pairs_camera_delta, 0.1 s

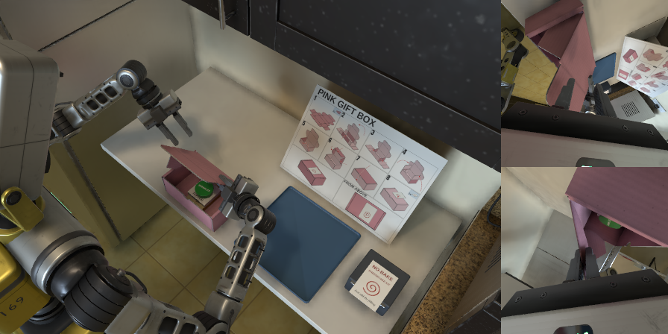R -80 40 1170, -50 -43 75, -50 85 16, 7. L -191 -85 1144, 53 72 45, 84 -51 -18, 37. Base. Camera 1904, 0 -60 -80

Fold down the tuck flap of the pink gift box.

R: position x=+0 y=+0 z=+1 rotation rx=+0.2 ry=-0.3 rz=+0.3 grip=-6 | L: position x=+27 y=+33 z=-36 rotation rx=+14.0 ry=+3.6 rz=+4.8 grip=-3 | base forward=+0 left=+0 turn_left=+0.0
